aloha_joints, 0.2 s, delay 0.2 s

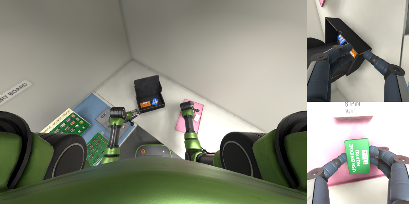R joints 3 -7 91 -32 -55 -145, 446 -314 25, -11 -18 -98, -86 51 0, 40, tips 0 -28 145, 12 28 146, -12 28 146. L joints -1 -20 116 4 -93 -51, 398 131 120, 43 -56 -71, -43 56 -71, 22, tips 0 20 145, 12 -19 147, -12 -20 147. Torso joints 812. Base. Head 0 63. Camera 95 0 938, 45 0 -89, 0 -100 0
[-0.023, -0.353, 2.030, 0.064, -1.620, -0.883, 0.18, 0.000, 0.020, 0.145, 0.012, -0.019, 0.147, -0.012, -0.020, 0.147, 0.053, -0.121, 1.584, -0.564, -0.958, -2.531, 0.31, 0.000, -0.028, 0.145, 0.012, 0.028, 0.146, -0.012, 0.028, 0.146, 0.812, 0.000, 0.000, 0.000, -0.001, 1.099]

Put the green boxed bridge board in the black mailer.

[-0.022, -0.352, 2.030, 0.064, -1.620, -0.884, 0.18, 0.000, 0.020, 0.145, 0.012, -0.019, 0.147, -0.012, -0.020, 0.147, -0.160, -0.074, 1.718, -0.580, -1.192, -2.632, 0.20, 0.000, -0.021, 0.143, 0.012, 0.022, 0.145, -0.012, 0.022, 0.145, 0.812, 0.000, 0.000, 0.000, 0.002, 1.099]
